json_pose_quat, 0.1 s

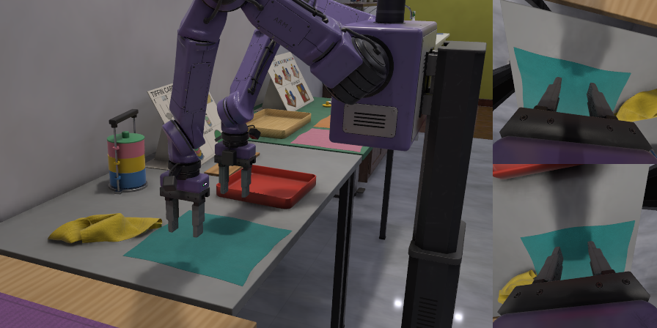R 387 67 92, 0 1 -100, -100 0 0, 49. L 388 321 89, 1 0 -100, 100 0 1, 50. Base. Camera -157 1262 577, 38 -88 -30, -92 -40 1
{"right": {"position": [0.387, 0.067, 0.092], "rotation": [0.002, -0.706, 0.708, 0.002], "gripper": 0.049}, "left": {"position": [0.388, 0.321, 0.089], "rotation": [0.002, 0.708, 0.706, 0.002], "gripper": 0.050}, "base": [0.000, 0.000, 0.000]}

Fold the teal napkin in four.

{"right": {"position": [0.391, 0.067, 0.090], "rotation": [0.000, -0.706, 0.708, 0.004]}, "left": {"position": [0.392, 0.321, 0.087], "rotation": [0.000, 0.708, 0.706, 0.000]}, "base": [-0.005, 0.000, 0.000]}
